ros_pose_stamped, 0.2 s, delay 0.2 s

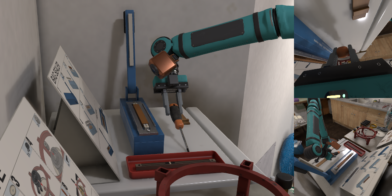R 548 -324 68, 10 62 -78, -99 15 0, 32. Camera 975 570 429, -33 -89 -31, -94 34 2
pose: {position: {x: 0.5476, y: -0.3240, z: 0.0680}, orientation: {x: -0.614, y: 0.715, z: 0.217, w: 0.254}}
gripper: {position: 0.0319}

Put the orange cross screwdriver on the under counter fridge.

pose: {position: {x: 0.5452, y: -0.3365, z: 0.0194}, orientation: {x: -0.613, y: 0.713, z: 0.222, w: 0.258}}
gripper: {position: 0.0286}
